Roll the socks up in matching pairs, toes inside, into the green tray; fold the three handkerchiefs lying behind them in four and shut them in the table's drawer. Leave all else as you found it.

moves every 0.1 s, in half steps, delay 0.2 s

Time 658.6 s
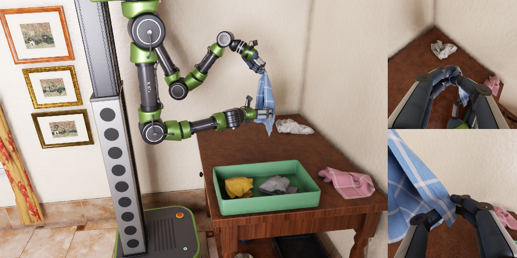C526 R581637567597511524525483405000t500497642i512504644m488506644e450625512 L577596603560577520555478420000t500503644i512498647m488499646e474618616

R473486489487498515500 L469522519516522501500
R473486489487498517500 L469524519516524501500
R473484489487498517500 L469524519517524503500
R473484489487498517500 L469522519517524503500
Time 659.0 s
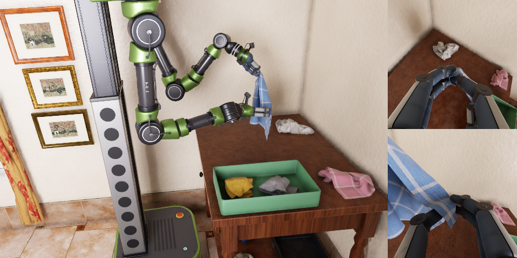C526 R577635566595520524528479406000t500497641i512504644m488506644e447624511 L573600607562576520545486412000t500503644i512498647m488499646e469620619

R473484489487498517500 L469522517517522503500
R476482491487498517500 L471524516517522503500
R476482491487498517500 L470524514517522503500
R476482493487498517500 L470524514517522503500
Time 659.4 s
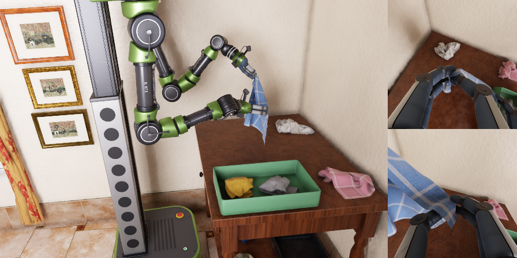C526 R573633564592531523531475408000t500497641i512504644m488506644e445624511 L568604609564575519534494406000t500503644i512498647m488499646e464621620

R476482493487498515500 L470524514515522503500
R474482493487498515500 L470522514515522501500
R474482493487498517500 L470524514516522501500
R476482495487498517500 L470522512516524501500
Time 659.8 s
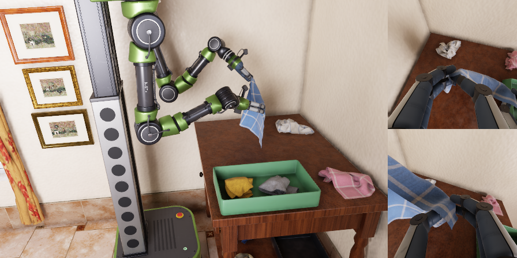C526 R570631563589540522535472411000t500497641i512504644m488506644e446624511 L564607611565574518523503403000t500503644i512498646m488499646e460623622

R476482495487498517500 L469524510517524503500
R477482497487498517500 L471522510517524503500
R477484497487498517500 L471524510517522503500
R477482497487498517500 L471524510517522503500
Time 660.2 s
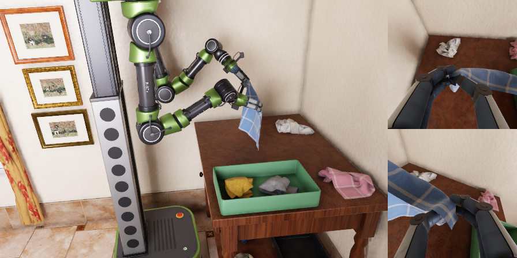C526 R566629562585549520538469413000t500497641i512504644m488506644e448625511 L560611613566573516510512401000t500503644i512498646m488499646e455623623

R477482497487498517500 L471524510517522503500
R477482497487498517500 L473522508517522503500
R479482498487498515500 L473522508517522503500
R481482498489498515500 L475520505515522501500
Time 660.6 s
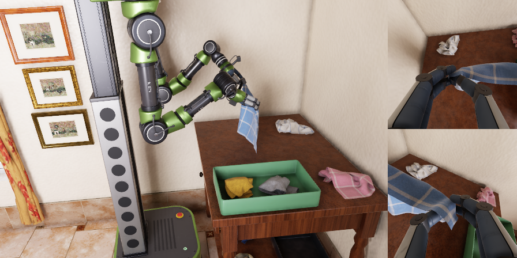C526 R563626561580558517542467416000t500497641i512504644m488506644e451625512 L556615615567573514498521402000t500503644i512498646m488499646e451624623

R482484500489498515500 L475520505515520501500
R484484499491498514500 L476518505513518501500
R484486499490498512500 L478516504513516501500
R485488499492500510500 L482514504511514502500
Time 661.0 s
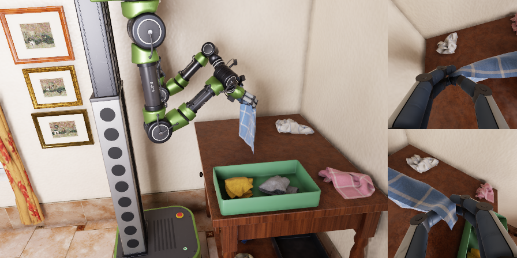C526 R560624561575565514546465418000t500497641i512504644m488506644e455625514 L552618616568572512487528405000t500503644i512498646m488499646e447624623

R487490499492500510500 L484514503509514502500
R490490500493500507500 L486510503509512502500
R492492500493498507500 L488508502506510501500
hold
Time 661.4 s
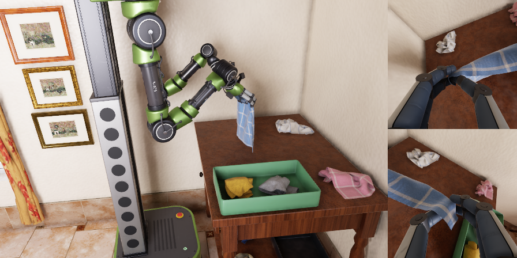C526 R558623561571570512548464420000t500497641i512504644m488506644e459625515 L550621617569572511480534408000t500503644i512498646m488499646e445625623

L494502499
hold
hold
hold
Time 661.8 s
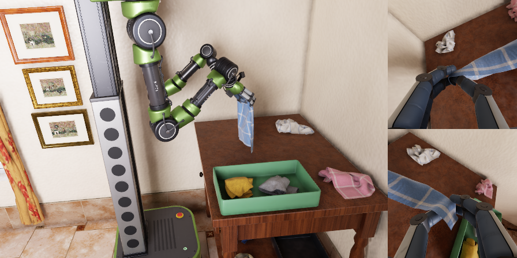C526 R557622561569572511550464421000t500497641i512504644m488506644e461625516 L549622617569572510477535409000t500503644i512498646m488499646e444625623

hold
hold
hold
L500500498
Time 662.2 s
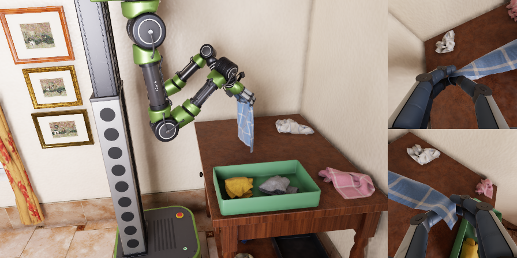C526 R557622561569572511550464421000t500497641i512504644m488506644e461625516 L548622617569572510477535409000t500503644i512498646m488499646e443625623

hold
hold
hold
L498498500
hold
